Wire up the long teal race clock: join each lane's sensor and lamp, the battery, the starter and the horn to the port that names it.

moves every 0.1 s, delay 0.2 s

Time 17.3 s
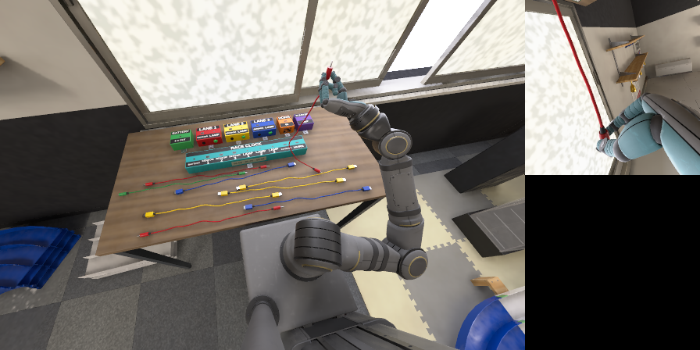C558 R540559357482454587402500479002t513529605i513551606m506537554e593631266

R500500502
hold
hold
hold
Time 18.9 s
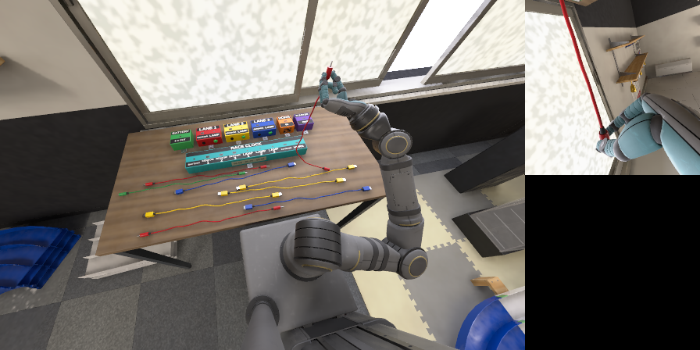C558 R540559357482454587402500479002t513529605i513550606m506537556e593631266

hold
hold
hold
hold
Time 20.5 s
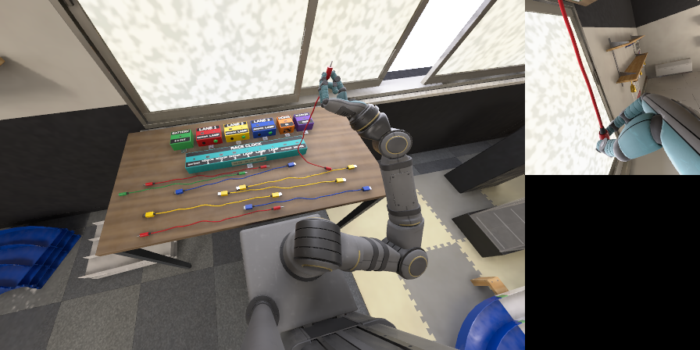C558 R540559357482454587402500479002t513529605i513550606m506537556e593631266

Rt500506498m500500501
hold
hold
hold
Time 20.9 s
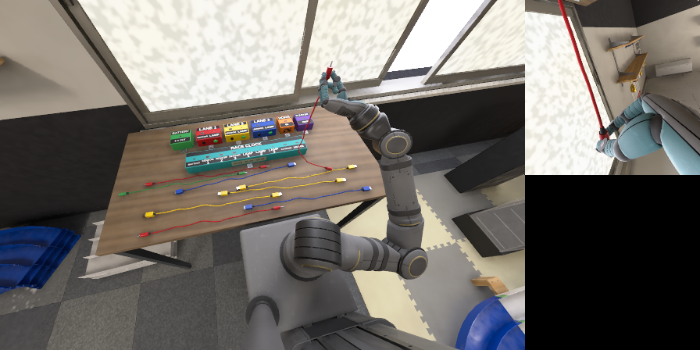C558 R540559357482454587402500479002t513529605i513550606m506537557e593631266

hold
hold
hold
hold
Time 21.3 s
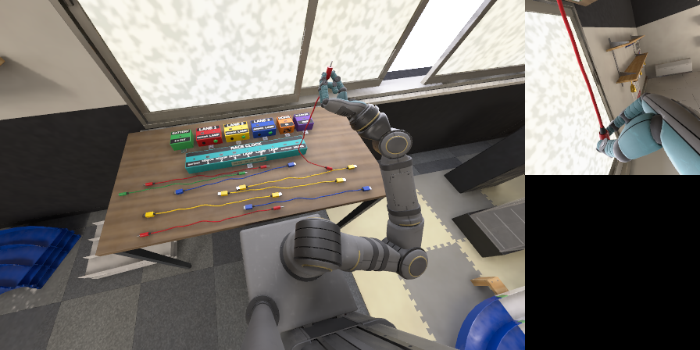C558 R540559357482454587402500479002t513529605i513550606m506537557e593631266

hold
hold
hold
hold
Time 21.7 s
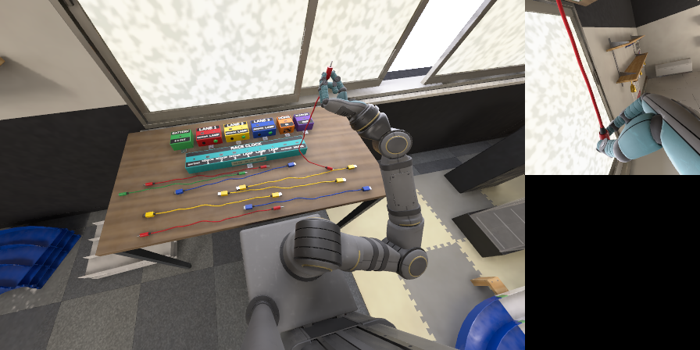C558 R540559357482454587402500479002t513529605i513550606m506537557e593631266

hold
R495505501493499498500
R489510501485498496500
R482518501475497494500
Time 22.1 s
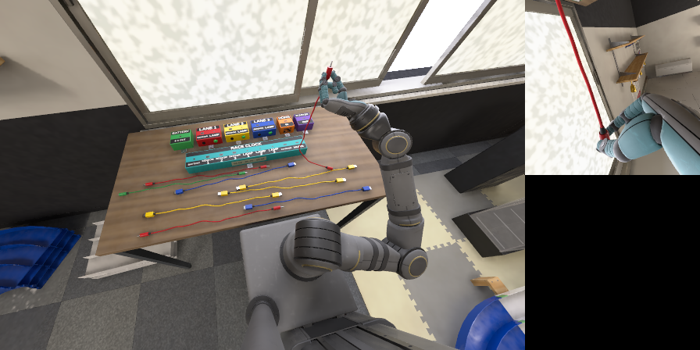C558 R540559357482454587402500479002t513529605i513550606m506537557e593631266

R476525500469495493500
R471531498466494491500
R467536496465493490500t499507498i501493498
R464539493465491489500t499508498m500500499
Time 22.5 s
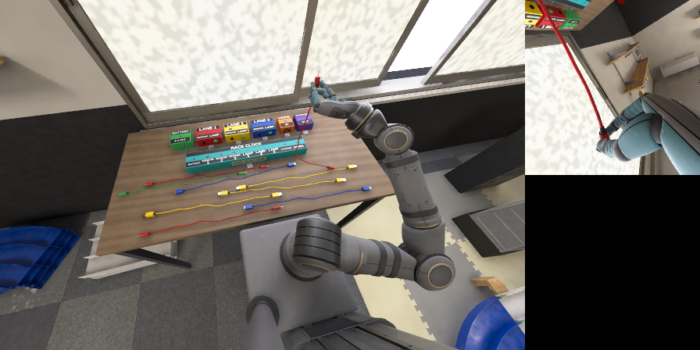C558 R534566358476481595403500475002t513529605i513550606m506537557e595618261

R460541490466489488500t500509497i501492497m500500498
R458543488467487487500t501510497i501491497
R456545486469485486500t502511497i502490497m500500498e494457523
R456546486472482486500m500500498
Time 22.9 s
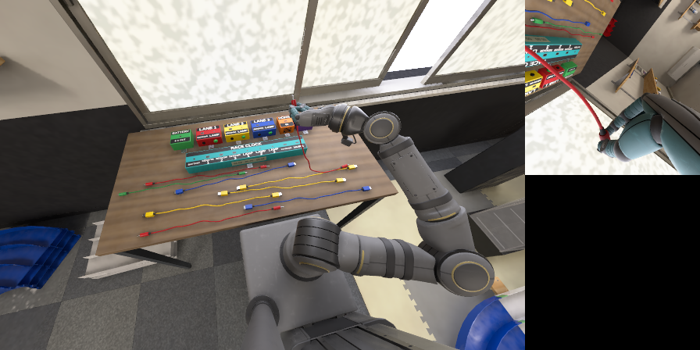C558 R521581355466524591406500465002t511530605i513550606m506537556e595601259

R455547486474479486500t502510497
R456548488478476485500m500501498
R456550489481473485500t501508497i501491497
R457550491485471486500t501509497i501490497
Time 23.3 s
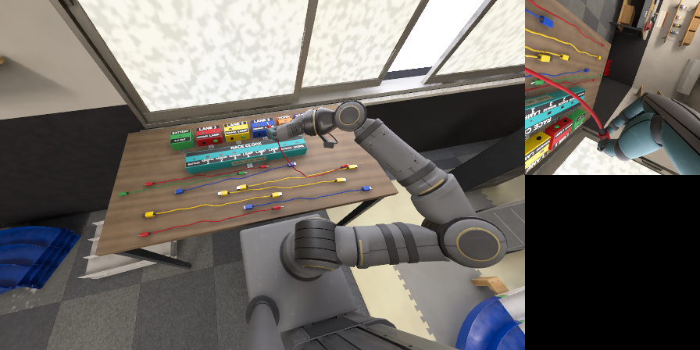C558 R505598349455557569416500446001t512530605i514551606m506537554e593587270

R458549492488469487500t502510497
R460548493492467489500
R461547492494465490500
R462546493496464492500
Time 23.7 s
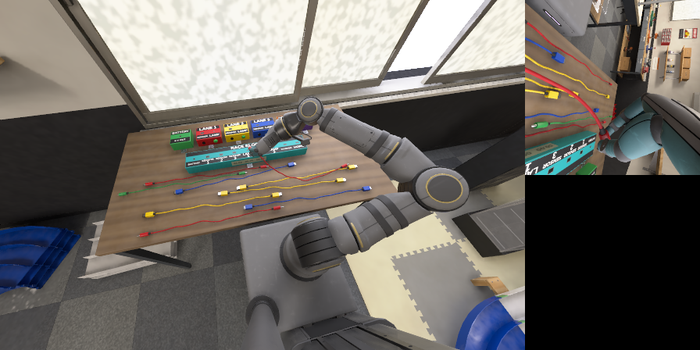C558 R490615345447575540440500420002t512530605i513550606m506538553e587583292

R462545493498464493500
R463544493499464495500
R465543493500465496500
R469541494500468497500
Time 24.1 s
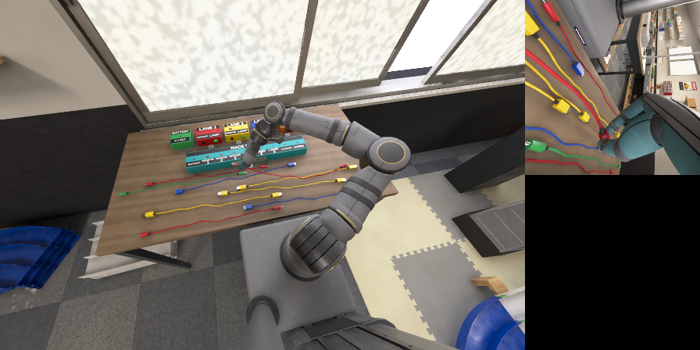C558 R477631342443581512478500402002t512530605i513550606m506538553e574587315

R474539495500472498500
R481535496501480499500
R488531497501487499500
R494524498501493500500
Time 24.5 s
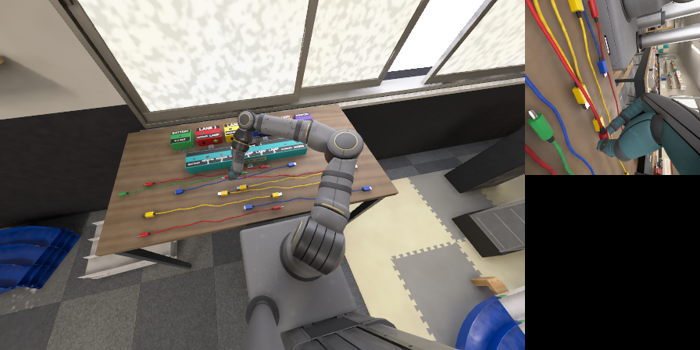C558 R467645339445583491516499401002t512530605i513550606m506538553e555594330

R497517500t502509497i501491497
R499509500t501506498i500494498m500500501
Rt501505498m500499502
Rm500499503
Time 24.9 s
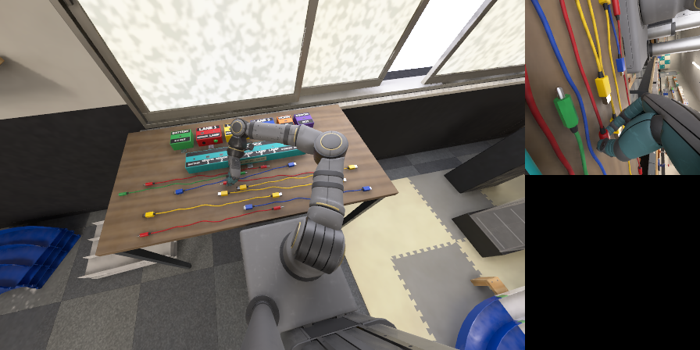C558 R465654338447583486524500403002t513530605i513550606m506538553e549599333

Ri501495499m500499503
hold
Rt501505499i501497499
R500500501t500502500i500499500m500500499
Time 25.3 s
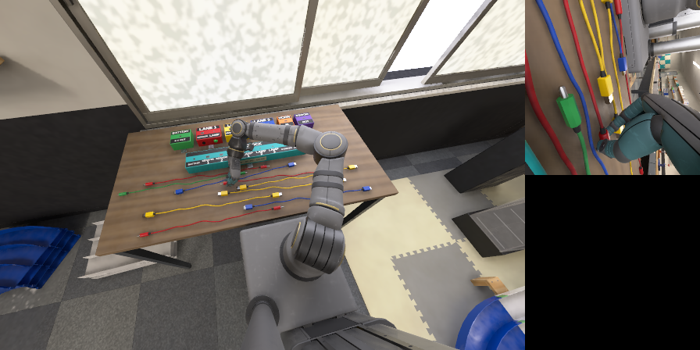C558 R465654338447583487524500403002t513529604i513550606m506537556e549599333

Rt500499500i500500499
Ri500501500
Rt500498500i500501500
Rt500498500i500502500
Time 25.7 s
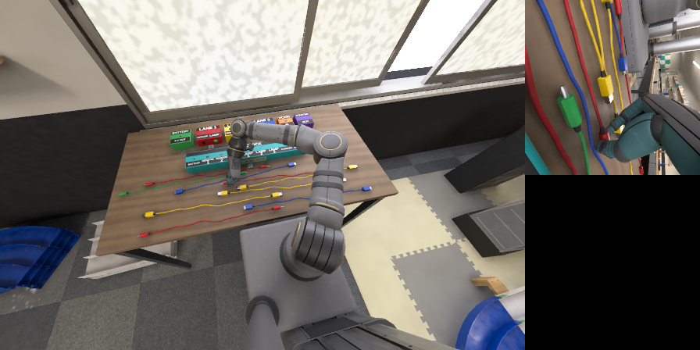C558 R464654338447583487524500403004t513528605i513551606m506537555e548599333

Rt500495500i499506500m500500501
Rt500493500i499509500m500500504
Ri500509500
Ri500504500m499500504
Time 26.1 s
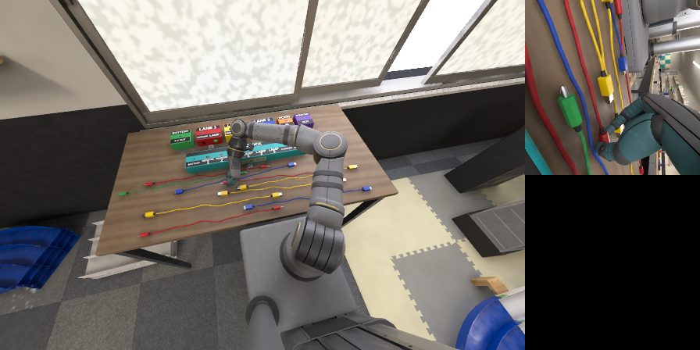C558 R464654338447584487524500403009t512524605i513555606m506537556e548599333

Ri500499500
Rm500500502
R501498501m500500502
R502489501
